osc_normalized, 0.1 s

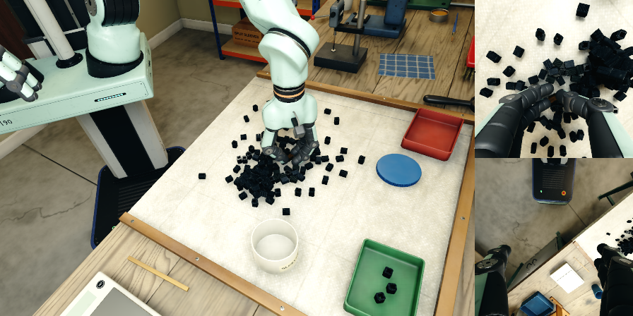R 531 38 325, 0 0 -100, 0 100 0, 152, tips 0 -92 177, 15 90 178, -15 90 178. L 558 566 22, 0 0 -100, -2 -100 0, 5, tips 0 15 176, 15 -9 177, -15 -17 178. Camera 1040 403 568, -69 6 -72, 22 97 -13

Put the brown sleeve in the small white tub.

[0.000, 0.000, 0.000, 0.000, 0.000, 0.000, -1.00, 0.000, 0.000, 0.000, 0.000, 0.000, 0.000, 0.000, 0.000, 0.000, 0.000, 0.000, 0.000, 0.000, 0.000, 0.000, 1.00, 0.000, 0.000, 0.000, 0.000, 0.000, 0.000, 0.000, 0.000, 0.000]
